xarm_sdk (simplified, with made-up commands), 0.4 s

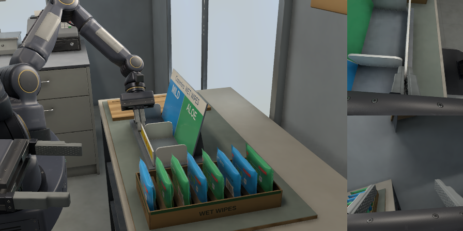R 206 -458 301, 98 -19 -7, -20 -97 -14, 110. L 425 181 72, 0 -65 -76, -100 1 -1, 3. Base. Camera 234 -1009 611, 23 90 -38, 97 -25 -2
right.set_servo_cartesian([205.9, -457.7, 301.2, -116.1, -81.0, -75.2])
right.set_gripper_position(850)
left.set_servo_cartesian([424.9, 181.3, 72.3, -179.3, -40.3, -91.3])
left.set_gripper_position(26)
base.move(0.0, 0.0, 0.0)

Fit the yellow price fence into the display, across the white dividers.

right.set_servo_cartesian([206.7, -457.6, 300.9, -116.6, -81.0, -74.8])
left.set_servo_cartesian([423.4, 181.2, 51.1, -179.8, -40.2, -90.5])
left.set_gripper_position(2)
base.move(0.0, -0.1, 0.0)
